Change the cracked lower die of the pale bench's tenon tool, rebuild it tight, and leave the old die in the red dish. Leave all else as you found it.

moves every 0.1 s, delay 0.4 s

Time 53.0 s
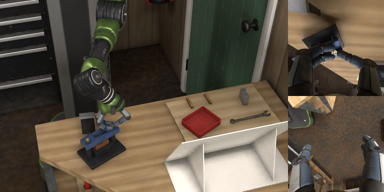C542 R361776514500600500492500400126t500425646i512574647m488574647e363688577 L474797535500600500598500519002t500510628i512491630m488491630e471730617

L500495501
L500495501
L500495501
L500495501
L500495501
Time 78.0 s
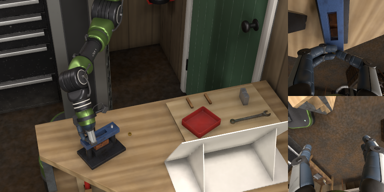C542 R361776514500600500492500400126t500425646i512574647m488574647e363688577 L453797518499600501565501424000t500508626i512494629m488490631e466728614

L501502502501428499500
L501501502501438499500t500496498i500503499m500505497
L501500502501459499500t500499500i500501500m500501500
L501499501501491499500t500501500i500499500m500499500
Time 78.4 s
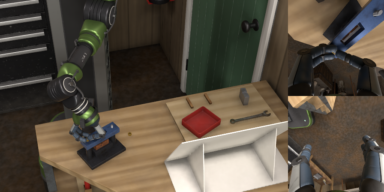C542 R361776515500600500492500400126t500425646i512574647m488574647e363688577 L453797519498600499600502498000t500508626i512494629m488490631e461720600

L501499500501525499500t500503500i500497500m500497500
L502499500500551500500t500504500i500495500m500495500
L502499500500565500500t500507502i500491501m500494500
L502498500499570500500t500508503i500490502
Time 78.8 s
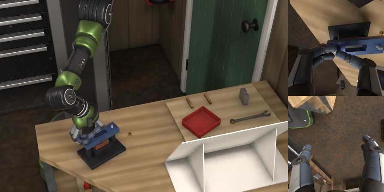C542 R361776514500600500492500400126t500425646i512574647m488574647e363688577 L453797519500600499588501548000t500508626i512494629m488490631e460712590

L501499500499572499500t500505502i500491502m500498499
L500499500499572499500i500497501
L500499500499572499500t500500501
L500499500498570500500t500496501i500505500m500505500
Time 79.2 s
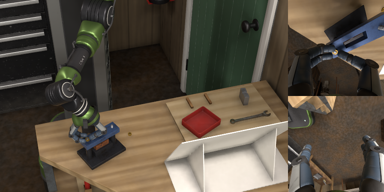C542 R361776514500600500492500400126t500425646i512574647m488574647e363688578 L453797519498600501599502484012t500515628i512486629m488484631e462721602

L500499501498567500500
L500498500498559500500t500495500i500505500m500505500
L500498500498541501500t500495500i500505500m500505500
L500499500498521501500t500501500i500505500m500505500
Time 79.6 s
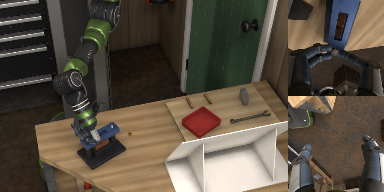C542 R361776514500600500492500400126t500425646i512574647m488574647e363688578 L453797519500600502554502416014t500516629i512484630m488485630e467729615

L500501501t500502500i500505500m500501500
L500503501i500505500m500500499
Lt500499499i500499500m500501499
L501502500500495500500t500494497i500502498m500504498
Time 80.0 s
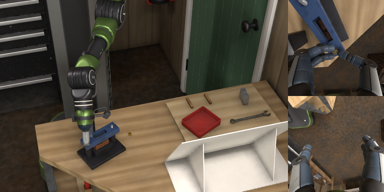C542 R361776514500600500492500400126t500425646i512574647m488574647e363688577 L453796518500600500503500400004t500512630i512490630m488490631e470731620

L501500501500478500500t500491495i500504497m500507497
L501500501500459500500
L501500502500443500500t500495497
L501500502500434500500t500494498m500506497
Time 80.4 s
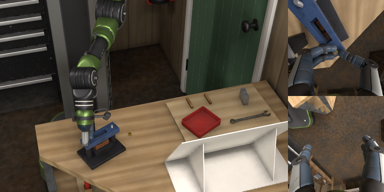C542 R361776514500600500492500400126t500425646i512574647m488574647e363688578 L453797518500600500503500400003t500512629i512493630m488490630e471731620

L501500502500430499500t500493496i500504498m500507496
L501500502500429499500t500492496m500508496
L501500502500428499500
L501500502500428499500i500505498
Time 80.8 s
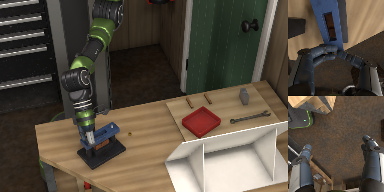C542 R361776514500600500492500400126t500425646i512574647m488574647e363688578 L453797518499600501556501417000t500510628i512494629m488492630e467729616

L501500502501428499500
L501499502501430499500t500494497i500504499m500507497
L501498502502447499500t500497499i500502500m500503499
L501497502501469500500t500501500i500499500m500499500
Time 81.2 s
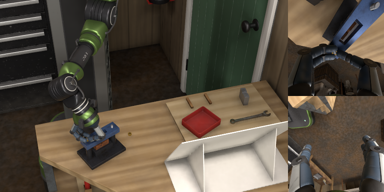C542 R361776514500600500492500400126t500425646i512574647m488574647e363688577 L454797519499600499599501486000t500510628i512494629m488492630e462721602

L501497501t500502500i500498500m500498500
L501497501t500503499i500497499m500497499
Lt500504500i500495500m500497500
Lt500505501i500491501m500495500
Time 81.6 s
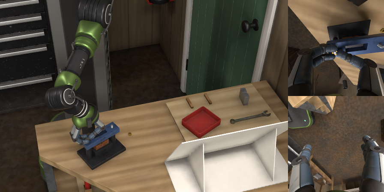C542 R361776514500600500492500400126t500425646i512574647m488574647e363688577 L453797519500600499587500549001t500511628i512494629m488491631e460712590

Lt500503501i500490502m500495500
Li500491502m500497500
Lt500501501i500498501
hold
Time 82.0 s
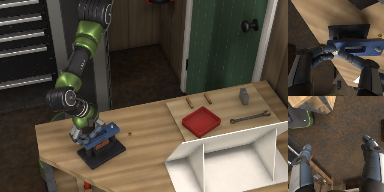C542 R361776514500600500492500400126t500425646i512574647m488574647e363688578 L454797519500600499585500552009t500515628i512489629m488487631e460711590

Li500502500
L499499502
hold
L500499501
hold
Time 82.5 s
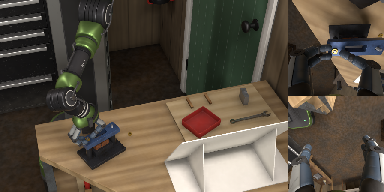C542 R361776514500600500492500400126t500425646i512574647m488574647e363688578 L454797519500600500585501552016t500517629i512483631m488484630e460711589

hold
hold
L500499501500523500500
L500499501500547500500
L501499501500564499500
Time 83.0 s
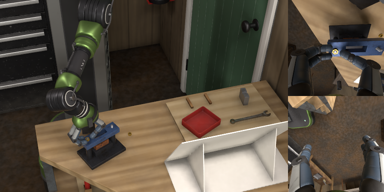C542 R361776514500600500492500400126t500425646i512574647m488574647e363688578 L453797519500600500585501552015t500517629i512484630m488484630e460711589

L501498501499570499500
L501498501499571499500
L501499501499572499500
L501499500499571500500
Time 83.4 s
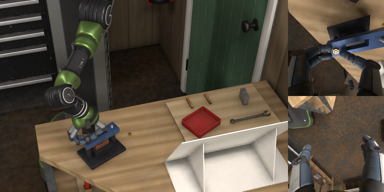C542 R361776514500600500492500400126t500425646i512574647m488574647e363688578 L453797518499600500599501513015t500517629i512484630m488484630e461717597

L500500500499571500500t500496500i500504500m500504500
L500499499498568500500t500495500i500505500m500505500
L499499499498565500500t500495500i500505500m500505500
L500498499497549501500t500495500i500505500m500505500
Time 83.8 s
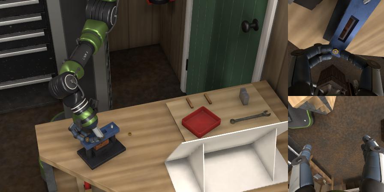C542 R361776514500600500492500400126t500425646i512574647m488574647e363688578 L453797519499600502576501435015t500517629i512484630m488484630e465726611

L500498500498528501500t500500499i500505500m500505500
L500500501t500499500i500501500m500501500
L500502501t500498499i500501499m500501499
Lt500495498i500502498m500502498
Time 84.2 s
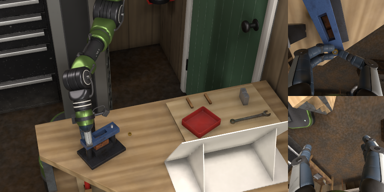C542 R361776514500600500492500400126t500425646i512574647m488574647e363688578 L453797518501600501512501401005t500512630i512489631m488489631e470730619

L501502501t500495497i500503498m500503498
L501502501500486500500m500504498
L501502502500466500500
L502501502500448500500
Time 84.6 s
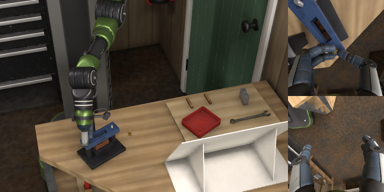C542 R361776514500600500492500400126t500425646i512574647m488574647e363688577 L453797518500600500502500400003t500511629i512490630m488490631e470731620

L502501502500436500500
L502501502500431500500
L502501502500428499500
L501501503500427499500
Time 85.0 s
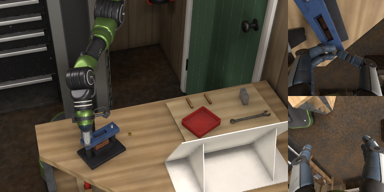C542 R361776514500600500492500400126t500425646i512574647m488574647e363688577 L453797518500600501531501405002t500510628i512491630m488491630e469730618

L501501503500427498500
L501501503500427498500
L501501503501428499500
L501500503501438499500t500498499i500501500m500502499
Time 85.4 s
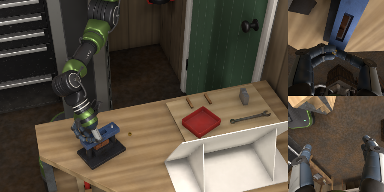C542 R361776514500600500492500400126t500425646i512574647m488574647e363688577 L453797519498600500590502457002t500510628i512491630m488491630e464724607

L501498503501460499500t500499500i500500501m500500499
L501497502501491499500t500501500i500499500m500498500
L500497501500525499500t500503500i500497500m500497500
L500498500500551499500t500504500i500496500m500496500
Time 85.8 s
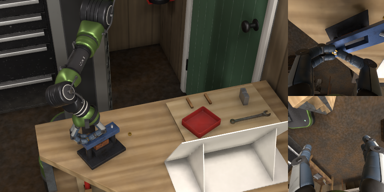C542 R361776514500600500492500400126t500425646i512574647m488574647e363688577 L453797519499600499593502536002t500510628i512491629m488492630e460714592

L501498500500565499500t500504500i500496500m500496500
L501498501500570499500t500503500i500497500
L501499501499571499500m500498500
L501499501499571500500t500501501i500498501m500498501
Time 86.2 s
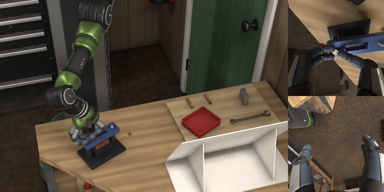C542 R361776514500600500492500400126t500425646i512574647m488574647e363688578 L453797519499600500597501524007t500513628i512488630m488489630e460716595

L500499500499571500500
L500499500498570500500t500496501i500504501m500504501
L500499500498567500500
L500499500498560500500t500495500i500505500m500505500
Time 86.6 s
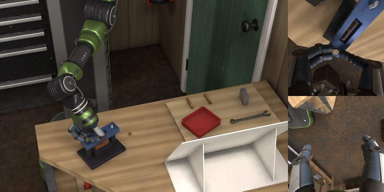C542 R361776514500600500492500400126t500425646i512574647m488574647e363688578 L453797519499600501584501445013t500516629i512485630m488485630e464725609

L500499500498541501500t500501500i500505500m500506500
Lt500501500i500505500m500505500
L500501500t500499499i500500499m500501499
L500502500t500496498i500501498m500501498
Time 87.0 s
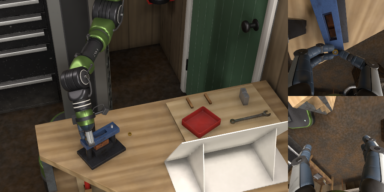C542 R361776514500600500492500400126t500425646i512574647m488574647e363688578 L453797518501600502520501402007t500513630i512489631m488489631e469730619

Lt500494497i500502498m500503497
L500501500500496500500t500496498i500502499m500502498
L501500501500479500500t500497499m500502499
L501500502500461500500
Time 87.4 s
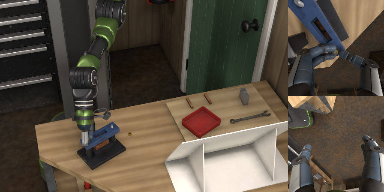C542 R361776514500600500492500400126t500425646i512574647m488574647e363688577 L453797518500600500502500400004t500512629i512491630m488491631e471731620

L501500502500447500500t500497499i500503499m500503499
L501500502500442499500
L501500502500440499500t500496498m500503499
L501500502500440499500
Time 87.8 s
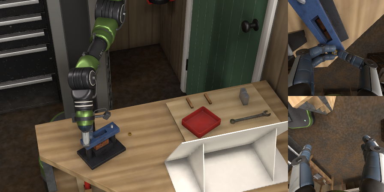C542 R361776514500600500492500400126t500425646i512574647m488574647e363688577 L453797518499600500521501402002t500511628i512491630m488491630e469730619

L501500502500440499500
L501500502500440499500t500496498m500503499
L501500503501440499500
L501499503501445499500t500497499i500502499m500502499
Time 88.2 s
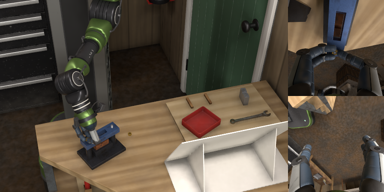C542 R361776514500600500492500400126t500425646i512574647m488574647e363688577 L453797518499600500578501438002t500511628i512492630m488492630e465727611

L501498502501461499500t500499500i500501500m500501500
L500497502t500501500i500499500m500499500
L500497502t500503500i500498500m500498500
Lt500504500i500496500m500496500
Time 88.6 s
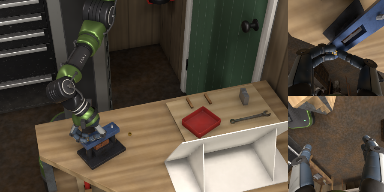C542 R361776514500600500492500400126t500425646i512574647m488574647e363688578 L454797519499600499600501502001t500511628i512492630m488492630e461719599

Lt500504500i500496500m500496500
Lt500502500i500496500
hold
Lt500501500i500497500m500498500
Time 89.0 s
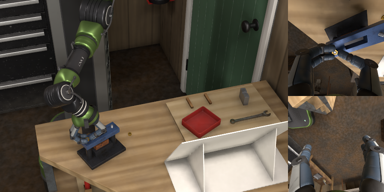C542 R361776514500600500492500400126t500425646i512574647m488574647e363688578 L454797519501600500598500520007t500514629i512490630m488489630e460717596

L500499501500514501500m500498500
L500499500500535501500t500500501i500500501m500501500
L500499500500554500500t500496501i500504501m500505501
L501499501500564500500m500505500
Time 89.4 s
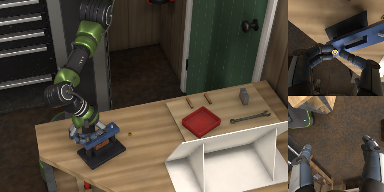C542 R361776514500600500492500400126t500425646i512574647m488574647e363688578 L453797519500600500598500520012t500516629i512486630m488486630e460716596

L501499501499567500500t500495500i500505500m500505500
L501499501499568500500t500499500i500505500m500505500
L501499500498554499500i500505500m500501500
L501499500498533499500t500498498i500501499m500500499
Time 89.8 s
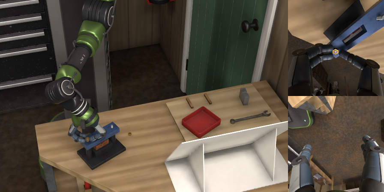C542 R361776514500600500492500400126t500425646i512574647m488574647e363688578 L453797518499600501595501469008t500514630i512488631m488489631e462723605

Lt500497498m500500499
Lt500497499i500501498m500501499
hold
hold
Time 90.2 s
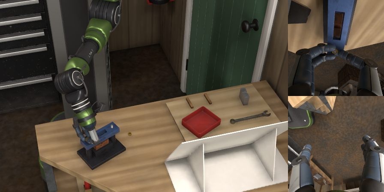C542 R361776514500600500492500400126t500425646i512574647m488574647e363688578 L453797518500600501557500418004t500512629i512490631m488492631e467728615

L501501501
L501503501
L501504501
Li500502500
L501503502500486501500
L502503502500465501500
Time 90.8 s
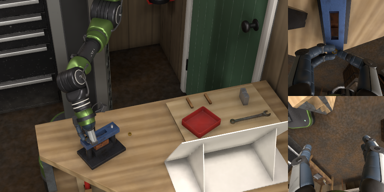C542 R361776514500600500492500400126t500425646i512574647m488574647e363688578 L453797518500600500554500416002t500510629i512490630m488491630e467729616

L502502502501446500500
L501502503501436500500
L501501503500432499500
L501501503500431499500
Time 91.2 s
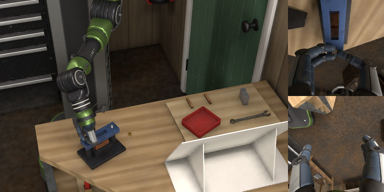C542 R361776515500600500492500400126t500425646i512574647m488574647e363688577 L453797518500600500560500420002t500510629i512490630m488492630e466728614

L501500503501445499500
L501500503501466499500
hold
hold
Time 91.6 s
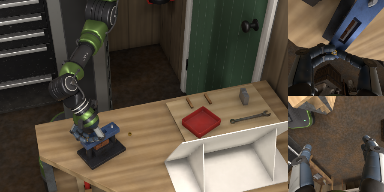C542 R361776514500600500492500400126t500425646i512574647m488574647e363688577 L454797518499600499598501480002t500510628i512490631m488492630e462720601

hold
L500500502
hold
hold
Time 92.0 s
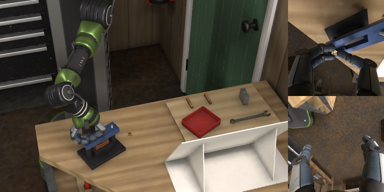C542 R361776514500600500492500400126t500425646i512574647m488574647e363688578 L454797519500600500598500519002t500510629i512490631m488492630e460716596

hold
hold
L500498501
L500497501
L500496501
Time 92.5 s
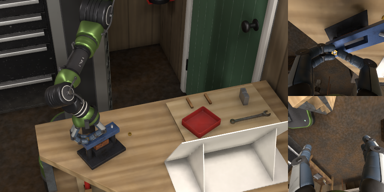C542 R361776514500600500492500400126t500425646i512574647m488574647e363688578 L454797519500600500598500519002t500511629i512490631m488492630e460716595

L500495502
L500494502
L500494502
L500494501
L500495501
